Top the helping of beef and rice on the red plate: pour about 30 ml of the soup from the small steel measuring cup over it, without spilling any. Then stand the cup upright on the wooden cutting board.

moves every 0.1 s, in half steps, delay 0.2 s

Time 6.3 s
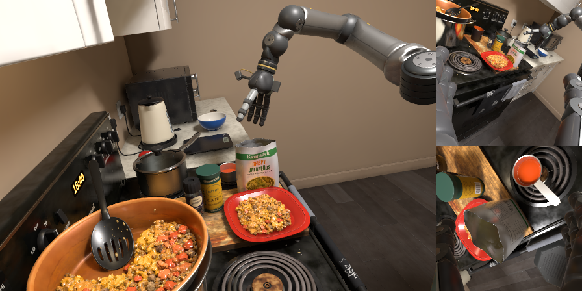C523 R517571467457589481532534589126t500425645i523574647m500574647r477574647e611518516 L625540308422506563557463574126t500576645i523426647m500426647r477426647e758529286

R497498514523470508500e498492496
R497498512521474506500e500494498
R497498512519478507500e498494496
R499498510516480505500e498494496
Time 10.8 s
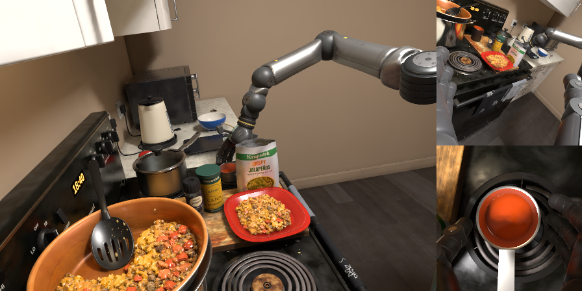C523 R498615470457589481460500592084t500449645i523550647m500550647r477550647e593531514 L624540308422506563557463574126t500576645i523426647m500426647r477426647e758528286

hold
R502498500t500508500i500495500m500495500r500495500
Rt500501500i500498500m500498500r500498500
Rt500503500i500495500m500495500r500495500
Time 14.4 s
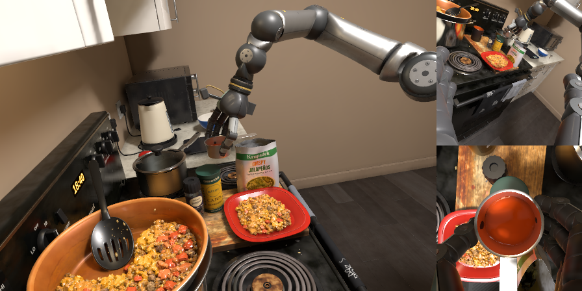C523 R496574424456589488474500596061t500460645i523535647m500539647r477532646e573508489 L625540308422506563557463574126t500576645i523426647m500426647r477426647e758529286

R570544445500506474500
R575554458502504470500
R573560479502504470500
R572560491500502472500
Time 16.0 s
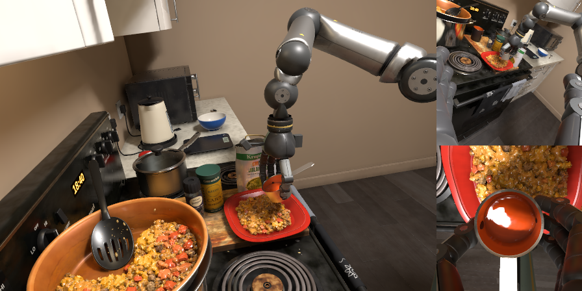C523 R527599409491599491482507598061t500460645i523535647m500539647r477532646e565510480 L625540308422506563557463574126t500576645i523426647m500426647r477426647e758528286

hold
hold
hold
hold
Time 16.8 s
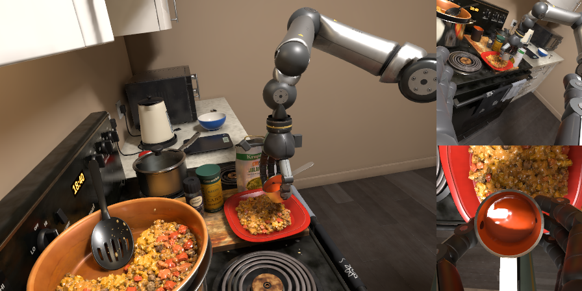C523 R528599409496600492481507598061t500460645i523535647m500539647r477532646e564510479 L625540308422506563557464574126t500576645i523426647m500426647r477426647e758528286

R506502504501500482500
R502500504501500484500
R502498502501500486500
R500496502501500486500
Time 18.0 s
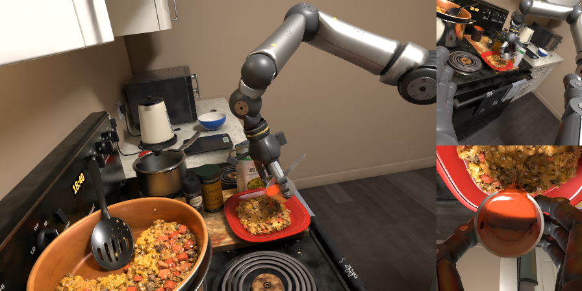C523 R528599410532595493485512598061t500460645i523535647m500539647r477532646e558507464 L625540308422506563557463574126t500576645i523426647m500426647r477426647e759528286

R500498502501500486500
R498498502501500486500
R498498502499500486500
R498498502499500488500
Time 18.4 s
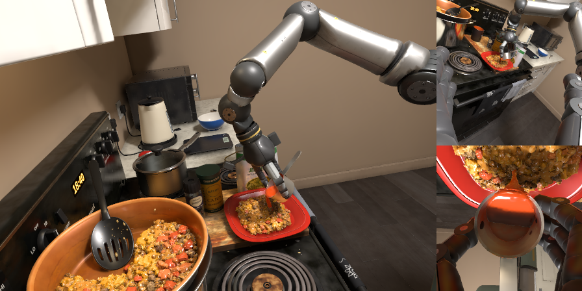C523 R528599410542591494486513598061t500460645i523535647m500539647r477532646e556506457 L625540308422506563557463574126t500576645i523426647m500426647r477426647e759528286

R498500502501500488500e492496452
R498498502501500486500
R500498502501500490500
R500498500500502494500
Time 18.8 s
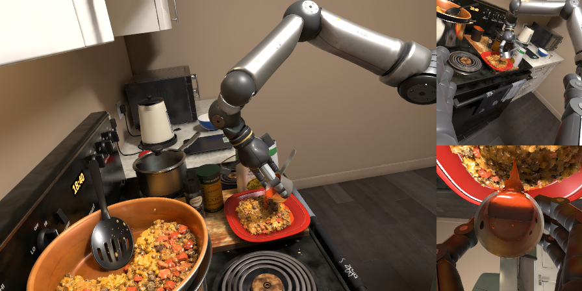C523 R527599410551586494488514598061t500460645i523535647m500539647r477532646e555505448 L625540308422506563557464574126t500576645i523426647m500426647r477426647e759529286

R502498502
R502498504500500500500
hold
hold
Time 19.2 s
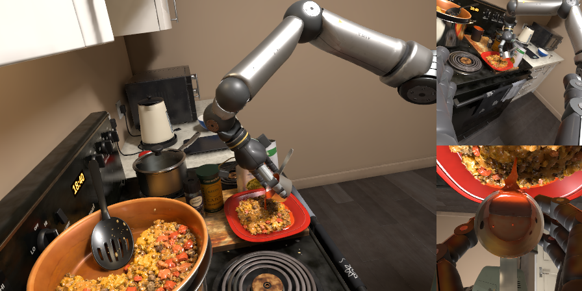C523 R527599410554584494488515598061t500460645i523535647m500539647r477532646e554506446 L625540308422506563557464574126t500576645i523426647m500426647r477426647e759529286

hold
hold
hold
Rr500495498
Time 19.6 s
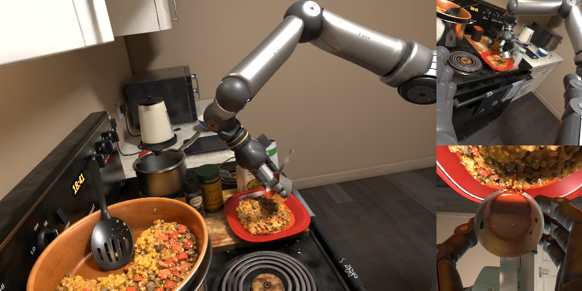C523 R527599409554584494488515598061t500460645i523535647m500539647r477532646e554506445 L625540308422506563557463574126t500576645i523426647m500426647r477426647e759529286

hold
hold
hold
R504498502500500504500
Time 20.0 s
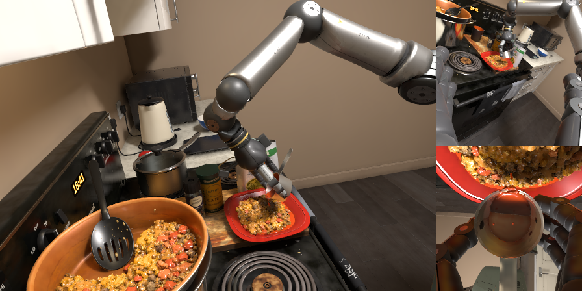C523 R527599409554584494488515598061t500460645i523535647m500539647r477532646e554506446 L625540308422506563557463574126t500576645i523426647m500426647r477426647e759529286

R506498502499500508500
R510496501497500518500
R510494499498500528500
R508492499499500534500
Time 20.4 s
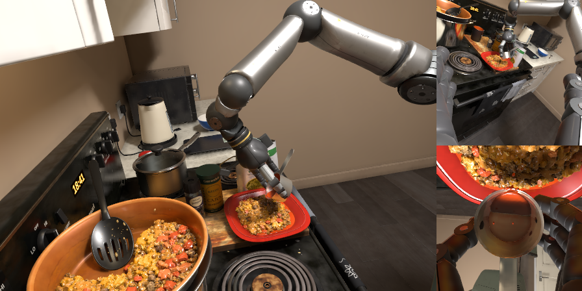C523 R527599410547588493487514598061t500460645i523535647m500539647r477532645e556505453 L624540308423506563557463574126t500576645i523426647m500426647r477426647e759529286

R506492498499500536500
R500488496499500536500
R494486496499500536500
R494490498499500536500
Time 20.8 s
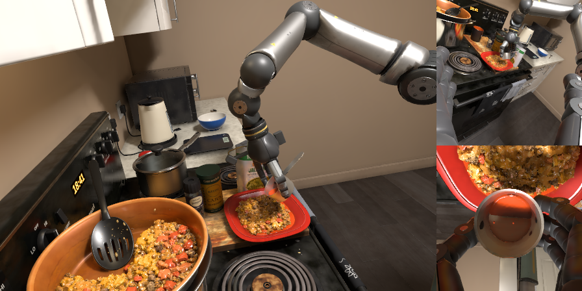C523 R527598410522597493484511598061t500460645i523535647m500538647r477532645e561506468 L625540308422506563557464574126t500576645i523426647m500426647r477426647e759529286

R494494498499500536500
R483496493499500536500
R471500486499500536500
R458504481499500536500
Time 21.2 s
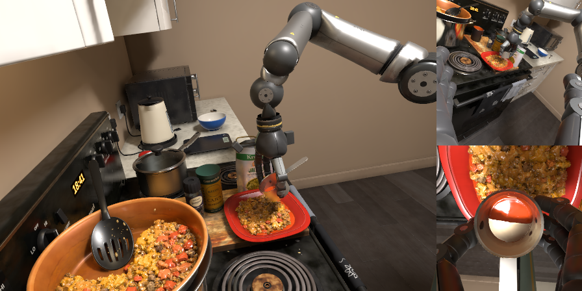C523 R524597409495600492481507598061t500460645i523535647m500539647r477532645e565507477 L625540308423506563557464574126t500576645i523426647m500426647r477426647e758529286

R448504478499500536500
R440504474499500536500
R436504473497502534500
R428506471498502528500
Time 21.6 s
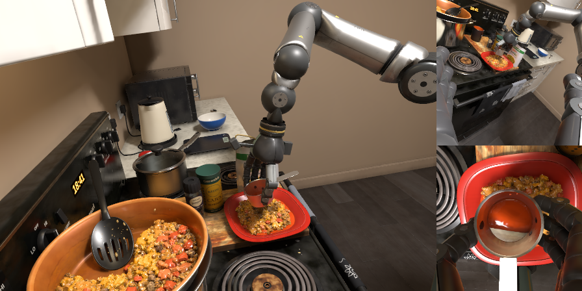C523 R510599403466593491480502598061t500460645i523535647m500538647r477532645e563506474 L625540308422506563557463574126t500576645i523426647m500426647r477426647e758529286

R424510470499500520500
R422518470
R424526474
R439536485
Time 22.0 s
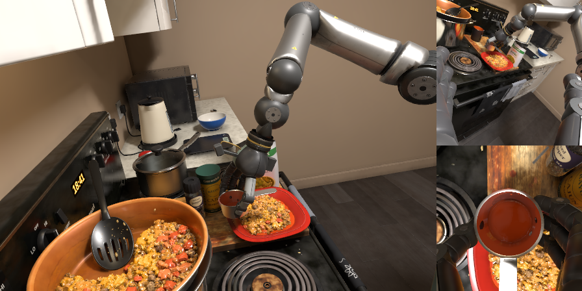C523 R494601397455589491480500598061t500460645i523535647m500538647r477532645e558507464 L625540308422506563557463574126t500576645i523426647m500426647r477426647e758529286

R460544495
R482538501
R498526504
R504510504
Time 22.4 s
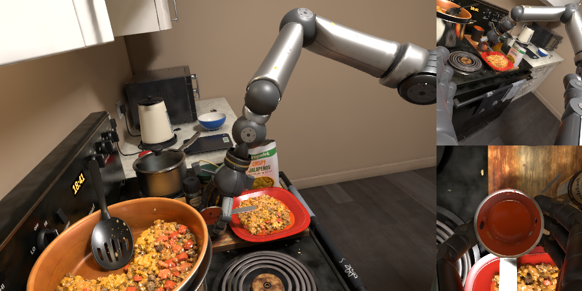C523 R484610394455589491480500598061t500460645i523535647m500538647r477532645e554511456 L624540308422506563557463574126t500576645i523426647m500426647r477426647e759529286

hold
R502498502
hold
hold
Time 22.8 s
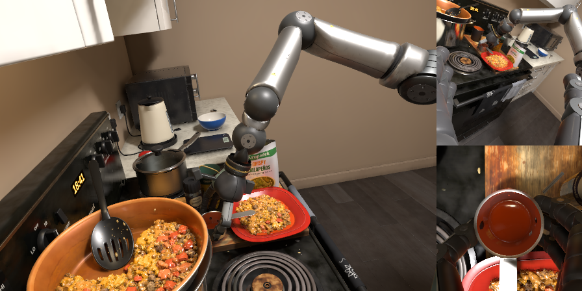C523 R484612394455589490479500598061t500460645i523535647m500538647r477532645e553512456 L625540308422506563557464574126t500576645i523426647m500426647r477426647e759529286

hold
hold
hold
hold
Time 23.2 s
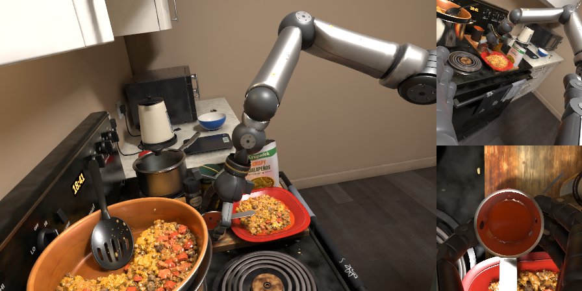C523 R484612394455589490479500598061t500460645i523535647m500538647r477532645e553512457 L625540308422506563557463574126t500576645i523426647m500426647r477426647e759529286

hold
hold
Rr500496500
hold
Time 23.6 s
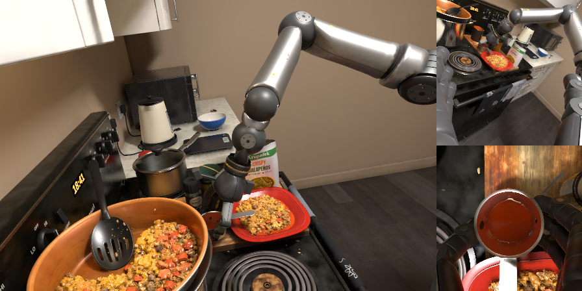C523 R484612394455589490479500598061t500460645i523535647m500538647r477532645e553512457 L625540308422506563557463574126t500576645i523426647m500426647r477426647e759529286

hold
hold
hold
hold
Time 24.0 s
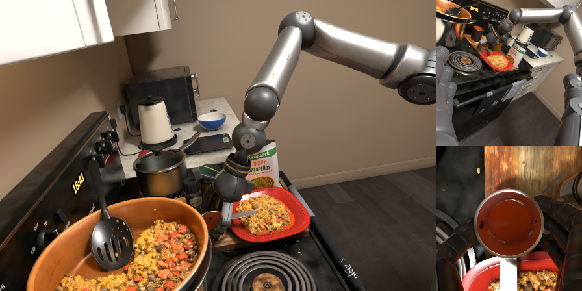C523 R484612394455589490479500598061t500460645i523535647m500539647r477532646e553512457 L625540308422506563557463574126t500576645i523426647m500426647r477426647e759529286

hold
hold
hold
R502500502
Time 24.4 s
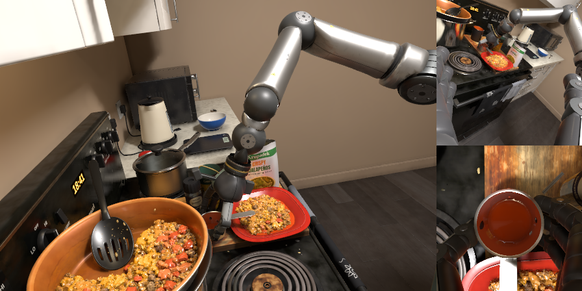C523 R484612394455589490479500598061t500460645i523535647m500539647r477532646e553512457 L625540308422506563557463574126t500576645i523426647m500426647r477426647e759529286

R500504504500502502500
R500506506
R500506506
R500504504
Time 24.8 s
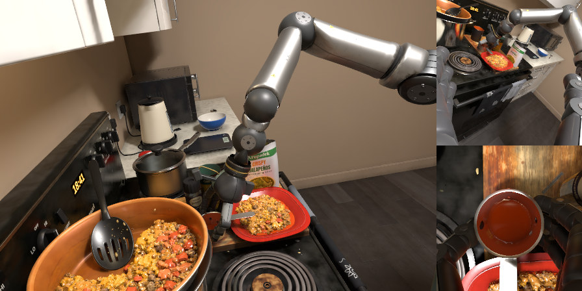C523 R484613395454588491480500598061t500460645i523535647m500539647r477532646e553512456 L625540308422506563557463574126t500576645i523426647m500426647r477426647e759529286

R500504504
R500504504
R502506502
R502496502
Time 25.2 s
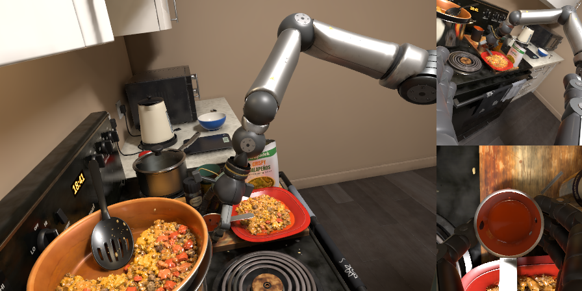C523 R484614395454588491480500598060t500460645i523535647m500538647r477532646e553513456 L625540308422506563557463574126t500576645i523426647m500426647r477426647e759529286

hold
hold
hold
hold
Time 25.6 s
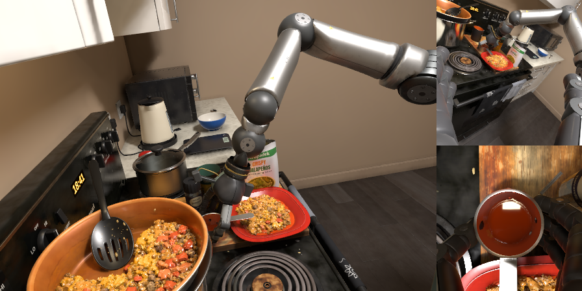C523 R484614395454588491480500598060t500460645i523535647m500538647r477532646e553513456 L624540308422506563557463574126t500576645i523426647m500426647r477426647e759529286

hold
hold
hold
hold
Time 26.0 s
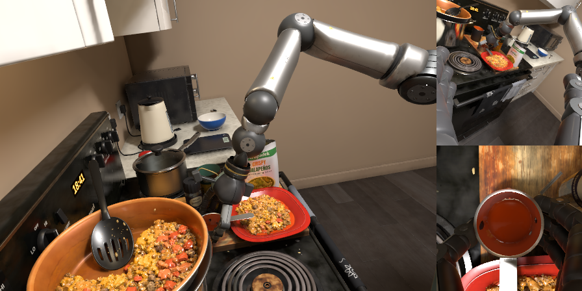C523 R484614395454588491480500598060t500460645i523535647m500538647r477532646e553513456 L625540308422506563557463574126t500576645i523426647m500426647r477426647e759529286

hold
hold
hold
hold
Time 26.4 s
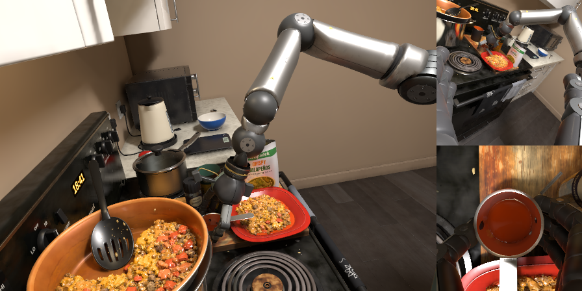C523 R484614395454588491480500598060t500460645i523535647m500538647r477532646e553513456 L625540308422506563557463574126t500576645i523426647m500426647r477426647e759529286

hold
Rt500507499i500496499m500493499r500498499
R502498502t500501500i500499500m500499500r500499500
Rt500499500i500501500m500501500r500501500
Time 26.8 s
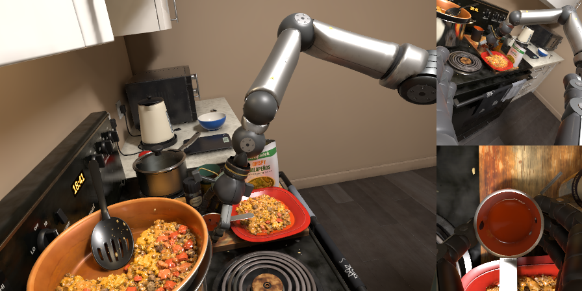C523 R484614395454588491480500598061t500460645i523535647m500538647r477532646e553513456 L625540308422506563557463574126t500576645i523426647m500426647r477426647e759529286

hold
Rt500499500i500501500m500501500r500501500
Ri500501500m500501500r500502500
Rt500496500i500505500m500505500r500505500
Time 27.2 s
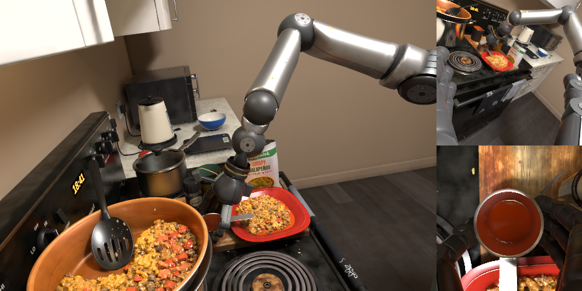C523 R484614395454588491480500598064t500458645i523536647m500540647r477533646e553513457 L625540308422506563557463574126t500576645i523426647m500426647r477426647e759529286

Rt500492500i500510500m500508500r500512500
Rt500492500i500510500m500508500r500513501
Rt500495500m500504500
Rt500499500m500501500
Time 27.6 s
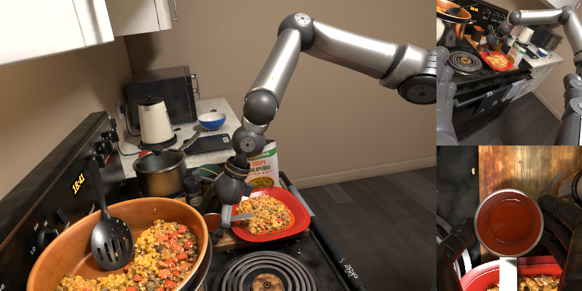C523 R484614395454588491480500598079t500451645i523545647m500548647r477545647e553513457 L625540308422506563557463574126t500576645i523426647m500426647r477426647e759529286

hold
R504494500
R508484499
R514470499
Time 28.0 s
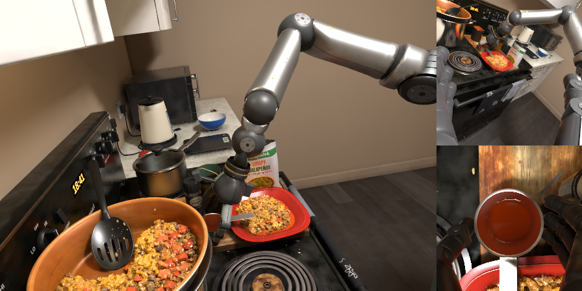C523 R484614395454588491480500598079t500451645i523547647m500548647r477547647e553512457 L625540308422506563557463574126t500576645i523426647m500426647r477426647e759529286

R522450498
R532432500500506500500t500497500i500503500m500502500r500503500
R544416505500514500500t500494500i500507500m500506500r500507500
R553412510500520500500t500491500i500510500m500509500r500510500
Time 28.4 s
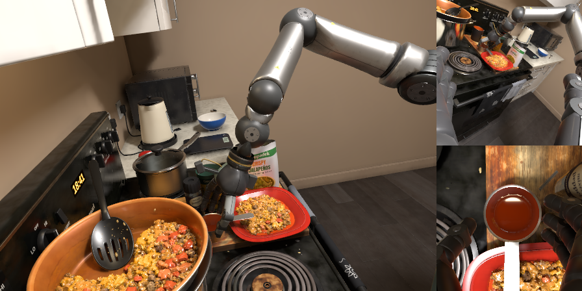C523 R489602395454588492484500599081t500450645i523548647m500549647r477549647e556508459 L624540308422506563557463574126t500576645i523426647m500426647r477426647e759529286

R555412514500524500500t500488500i500511500m500511500r500511500
R553416516500524498500t500491500
R545430517502520498500
R535446513502514500500
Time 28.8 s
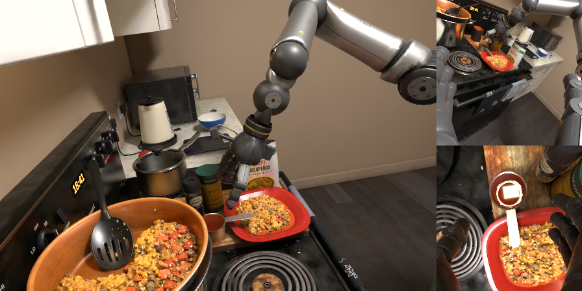C523 R500585398453588499499501600102t500440645i523559647m500559647r477559647e564498463 L625540308422506563557464574126t500576645i523426647m500426647r477426647e759529286

R523464508500508500500
R514480505
R506492504
hold
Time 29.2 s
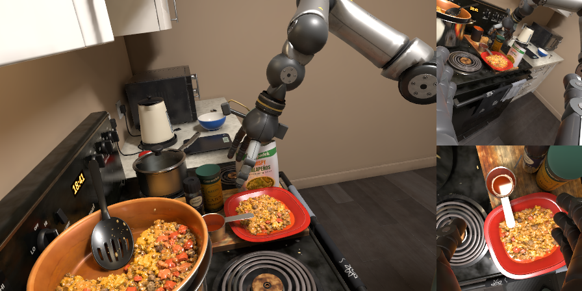C523 R505577400453588502506501600105t500438645i523560647m500560647r477560647e568494464 L625540308422506563557463574126t500576645i523426647m500426647r477426647e758529286

hold
hold
hold
hold
